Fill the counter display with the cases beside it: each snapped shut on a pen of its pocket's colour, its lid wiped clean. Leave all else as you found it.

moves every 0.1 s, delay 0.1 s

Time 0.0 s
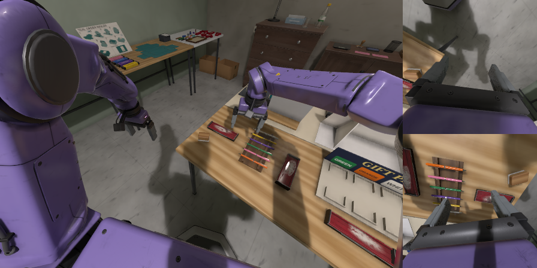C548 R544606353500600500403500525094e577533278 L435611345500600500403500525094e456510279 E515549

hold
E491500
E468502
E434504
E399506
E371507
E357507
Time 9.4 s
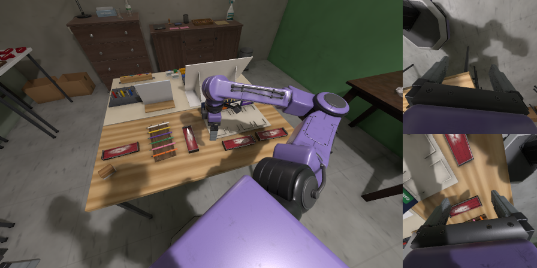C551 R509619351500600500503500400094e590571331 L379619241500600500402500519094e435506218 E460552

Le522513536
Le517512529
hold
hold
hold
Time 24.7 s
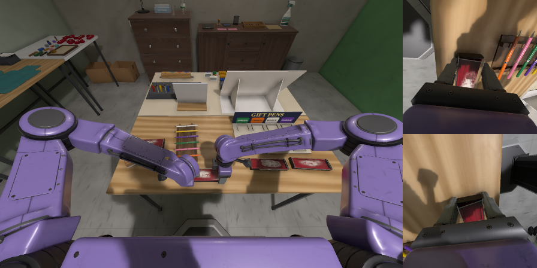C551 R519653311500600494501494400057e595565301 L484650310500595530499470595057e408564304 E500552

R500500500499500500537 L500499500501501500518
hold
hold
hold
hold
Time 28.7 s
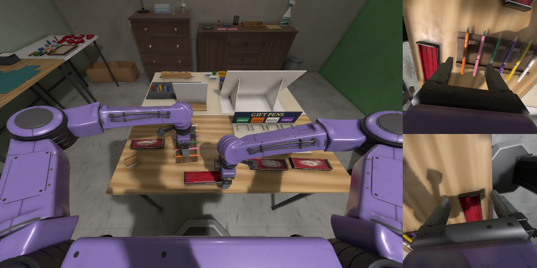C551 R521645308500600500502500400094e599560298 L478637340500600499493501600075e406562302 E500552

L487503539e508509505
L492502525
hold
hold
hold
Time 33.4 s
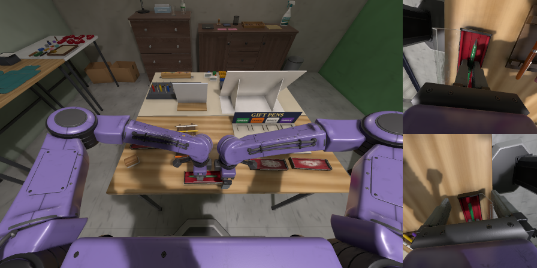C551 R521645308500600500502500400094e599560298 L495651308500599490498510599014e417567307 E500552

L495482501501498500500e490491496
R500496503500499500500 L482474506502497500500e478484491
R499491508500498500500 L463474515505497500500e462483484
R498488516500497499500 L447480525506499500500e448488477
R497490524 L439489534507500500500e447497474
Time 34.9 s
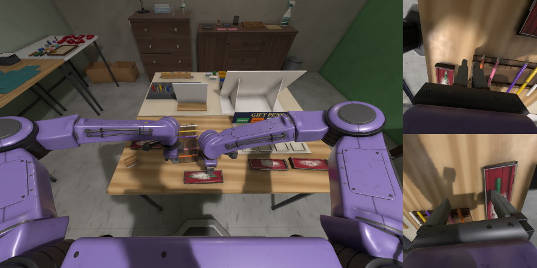C551 R505646325499598520505520402094e583560306 L467642324500600500495500600014e392563295 E500552

R500506499
R500492499
R499487490498500500500e502493497
R497490473492500500500e502494498
R496501458486500500500e498503501
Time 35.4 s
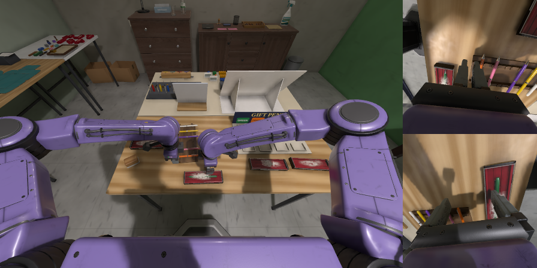C551 R505644323499598518505518402094e583559305 L467641324500600500495500600014e393563294 E500552

R495513454484500499500e495508504
R496522464486500499500
R498526480 L500501500
R499522492
R500513498
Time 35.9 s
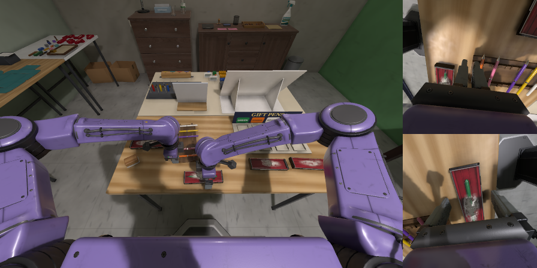C551 R503650309500600500505500400094e581562306 L468641324500600500495500600014e393563294 E500552

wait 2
R500500500
hold
R500500500500500500460 L500500500500500500540
R500500500500500500460 L500500500500500500540
R500500500500500500460 L500500500500500500540
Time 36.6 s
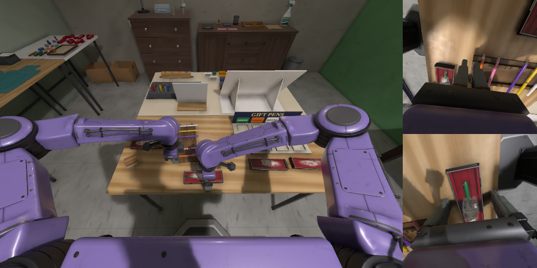C551 R503652308500600500505500400094e580563307 L467641324500600500495500600023e393563295 E500552

L500500500500500500522
hold
hold
R500500500500500500460
R500500500500500500490
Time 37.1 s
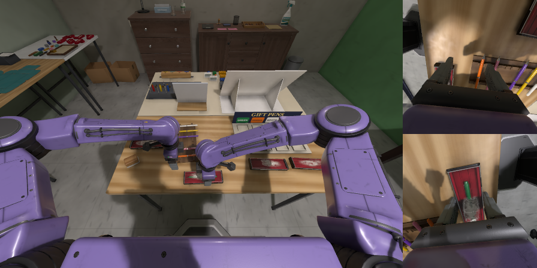C551 R503652308500600500505500400057e580563307 L467641324500600500495500600075e393563295 E500552

R500491500500500500490 L491500505
R501475500500500500490e506488496 L474500513
R507464506500505500500 L454500523
R517465516500514500500 L440500529e468510473
R529475528500525500500 L434501532
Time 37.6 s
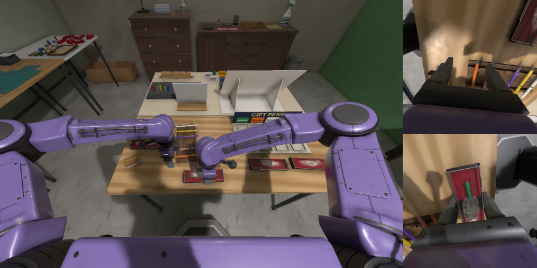C551 R504646309500600500504500400056e582560306 L461641327500600500495500600075e388563291 E500552

R539487538499533500500 L432501534
R546495544499538500500e531496483 L432501535501499501500
R548499546500540500500e528500484 L432501535
R548500546500540499500e525501485 L433501533
R548500545500540499500e520500487 L437501531
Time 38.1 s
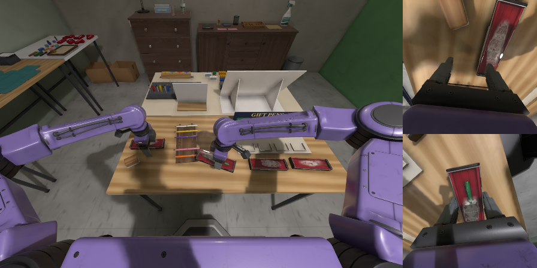C551 R521640326499600500454499411056e596556298 L429642343500600500495500600075e377568279 E500552

R548500546500540499500e515501490 L445501527
R549500546501540499500e513501491 L457500522
R549500546501540499500e510501493 L471500515
R549500546501540500500e507501495
R546500543500539500500e503501498
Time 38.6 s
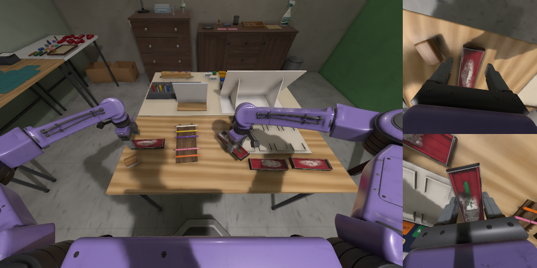C551 R540640344500600500415500447056e601556295 L410642352500600500495500600075e376569278 E500552

R542501539500537500500e500503501 L500500500500500500500
R534504532500530500500
R525509524501521499500 L500499500
R515513515501511499500
R507514507
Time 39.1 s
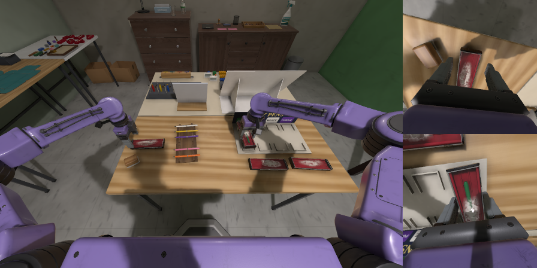C551 R556641360500600499400500494056e601558295 L409642353500600500495500600075e376569278 E500552

R503512502 L500500500
R501507500500500500500
hold
hold
hold
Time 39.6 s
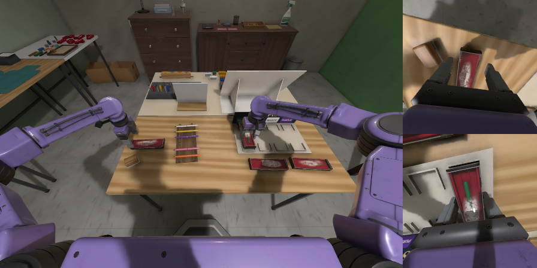C551 R558646361500600500400500499056e601560296 L409642353500600500495500600075e376569278 E500552

R499500499 L500510499499500500500
R499502499 L500520499
R499506499 L500528498498500500500
R499509500 L499527499498500500500
R500511500 L500519499
R500510500
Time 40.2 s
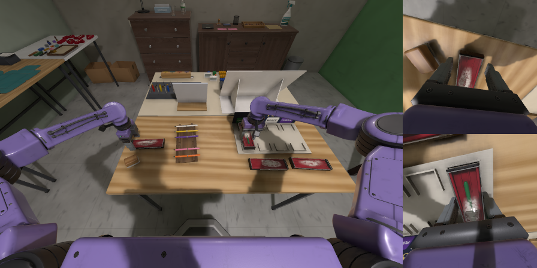C551 R558647361500600500400500498056e600560296 L409650353500600498495502600075e377571279 E500552

L500502500
hold
R500501499500500500500
hold
hold
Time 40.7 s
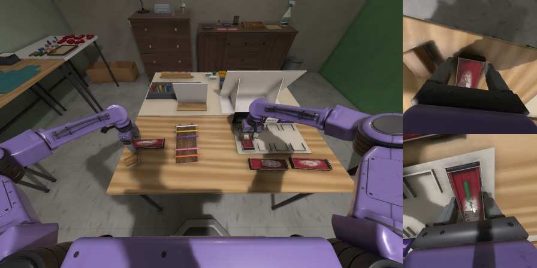C551 R558650361500600500400500498056e600561297 L409652353500600498495502600075e377572280 E500552

R501502500500500500519 L500500500500500500460
L500500500500500500460
L500500500500500500460
L500500500500500500490
L500497500500500500490
L501483499500500500490
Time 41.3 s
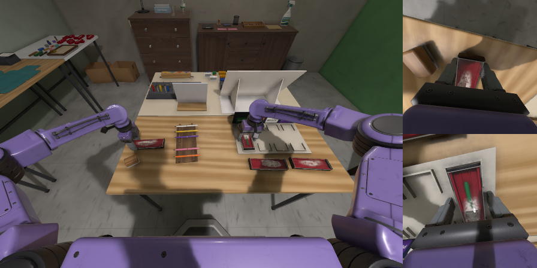C551 R558650361500600500400500498075e600561297 L409652353500600498495502600055e377572280 E500552

L505468497e496492494
L521464486e495490492
R500497499 L539470473500501500500e495492492
R499484497e504495496 L554483463
R497470494500498500500e507488492 L561492459
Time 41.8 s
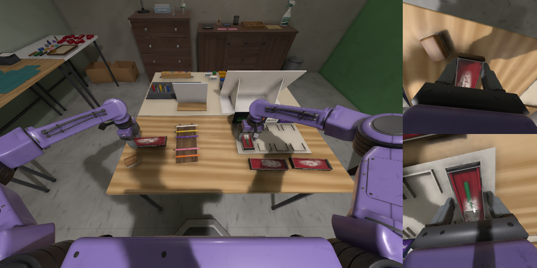C551 R558650361500600500400500498075e600561297 L416641347500600498495502600055e376569278 E500552

R491468484500488500500e511487488 L563498457499501499500
R484477472500476500500 L564500456499502499500
R478490459500466500500 L564501456
R475498453500462500500 L564500456
R474502449499460500500e513502489 L564500456499501500500
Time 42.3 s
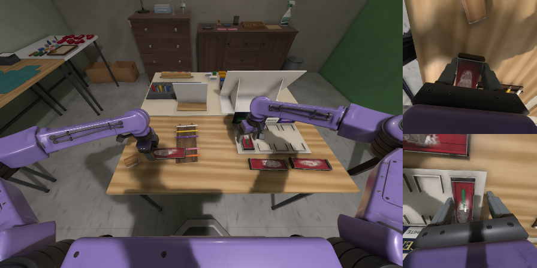C551 R553641351500600501404500471075e604557293 L443640330500600498497502600055e378566280 E500552

R473502449499459500500 L564500456
R473502449499459500500 L563500457e533492531
R473502449500460501500 L562501457500501499500
R473503449500460501500 L557504461
R472502449500460500500e502503500 L549509466500502499500
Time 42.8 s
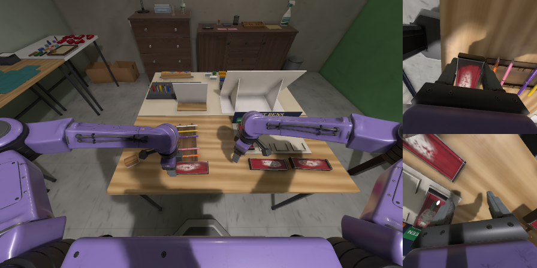C551 R540642327500600501442500419075e609558288 L472640310499600498498502600055e394561295 E500552

R472502449499460500500 L535517477
R471503451499460500500 L521525486e519513514
R468505456501465500500 L509529494e510519509
R463509463503471500500 L502527498
R460514476505482500500 L500518500
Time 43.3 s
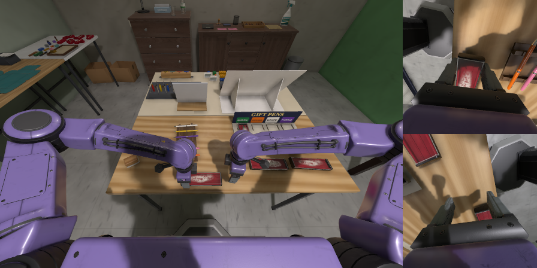C551 R529643309500600501489501401075e607558291 L481648304499600498499502600055e403563301 E500552

R461520488505491500500e460506530
R472524496504497500500e470511523
R484524499e481514515 L500500500
R495517500
hold
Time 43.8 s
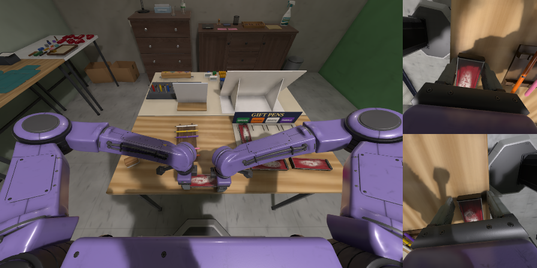C551 R517652304500600507501507400075e594561301 L481652304500600498499502600055e404566302 E500552

hold
hold
R500500500500500500460
R500500500500500500460
R500500500500500500460
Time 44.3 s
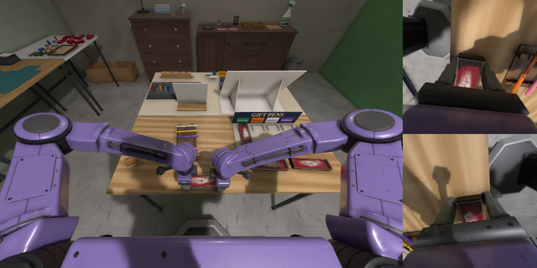C551 R517653304500600507501507400056e593562302 L481652304500600498500502600055e403567302 E500552

R500500500500500500490
R500500500500500500490 L500500500499499500500
R500500500500500500490 L500499500496499500500
L500498500491499500500
L500497500486499500500
L500496500481499500500
L501495499478499499500e500510501
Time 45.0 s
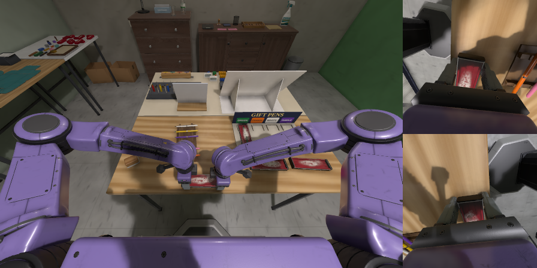C551 R517653304499600504500504400056e593563302 L481652304500600492500508600055e403567302 E500552

L501495500479499499500e502511502
L501496500487499499500
hold
hold
hold
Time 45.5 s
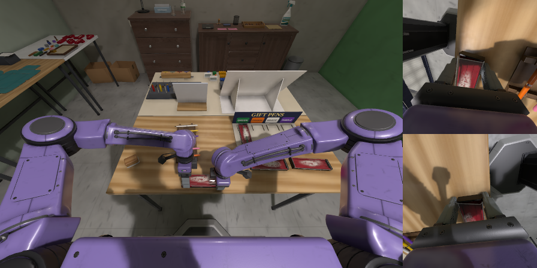C551 R517653304500600506501506400057e593562301 L481650304500595469500531595057e404570302 E500552

L500499500
R499500500501500500537 L500499500499500499518
hold
hold
R500500500
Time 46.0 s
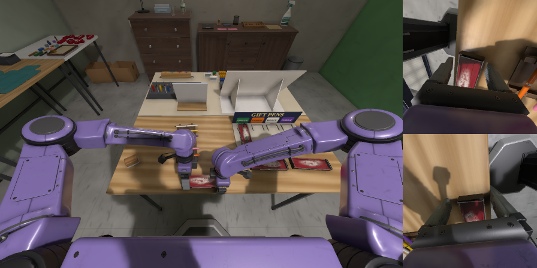C551 R517653304500600507501507400094e593562302 L481650304501595469500531595074e404570303 E500552

R500499500 L501501500501499500500
R502492503498499500500 L504501500508499501500
R504484506496499500500 L509500499518499501500
R505479508495499500500 L515498498529499501500e510482503
R505479507495499500500 L519497498537499501500e520478506
